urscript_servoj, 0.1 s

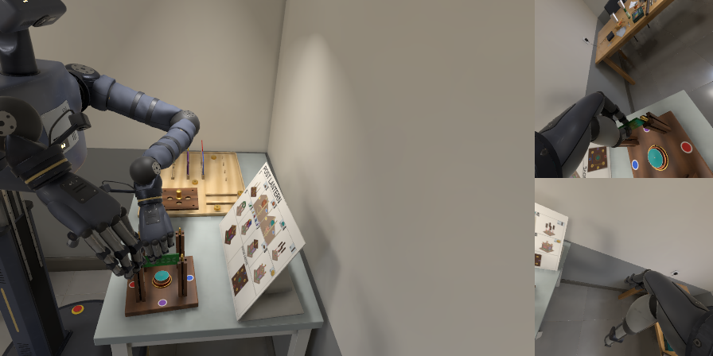R joints 93 95 -62 126 82 -90 45, 400 -421 417, 0 0 -100, 97 -26 0, 96, tips 15 -12 123, 21 106 124, 4 106 125, -13 107 122, -28 104 102. L joints 73 5 -93 105 48 -62 36, 389 -169 167, 7 3 -100, -37 93 0, 0, tips 15 -38 124, 17 -54 125, 6 -44 68, -10 -41 61, -21 -40 55. Torso joints 765. Base. Camera 614 -836 817, 5 87 -50, 99 1 11
servoj([1.6301, 1.6590, -1.0783, 2.2067, 1.4321, -1.5631, 0.7791]) # right
rq_move(0) # right
set_thumb([0.015, -0.012, 0.123]) # right
set_index([0.021, 0.106, 0.124]) # right
set_middle([0.004, 0.106, 0.125]) # right
set_ring([-0.013, 0.107, 0.122]) # right
set_little([-0.028, 0.104, 0.102]) # right
servoj([1.2693, 0.0943, -1.6167, 1.8320, 0.8340, -1.0775, 0.6299]) # left
rq_move(255) # left
set_thumb([0.015, -0.038, 0.124]) # left
set_index([0.017, -0.054, 0.125]) # left
set_middle([0.006, -0.044, 0.068]) # left
set_ring([-0.010, -0.041, 0.061]) # left
set_little([-0.021, -0.040, 0.055]) # left
set_torso([0.765])
set_base([0.000, 0.000, 0.0000])

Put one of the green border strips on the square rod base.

servoj([1.2407, 0.1008, -1.6297, 1.8150, 0.8161, -1.0497, 0.6213]) # left
set_thumb([0.016, -0.043, 0.123]) # left
set_index([0.017, -0.050, 0.124]) # left
set_ring([-0.010, -0.041, 0.060]) # left
set_base([0.000, 0.000, -0.0001])
